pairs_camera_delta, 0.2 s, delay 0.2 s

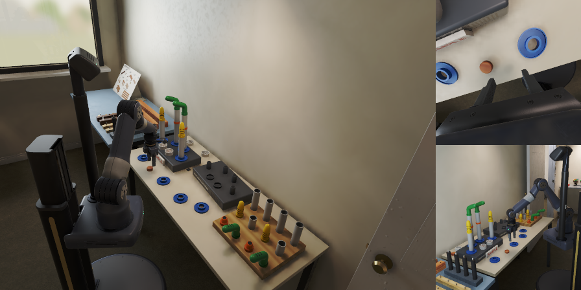R -410 104 1735, -8 87 48, 56 44 -70, 59. Base. Camera 1085, 8 -87 -49

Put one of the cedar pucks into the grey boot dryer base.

position x=-28 y=-1 z=+65 rotation rx=+0.5 ry=-2.2 rz=-1.0
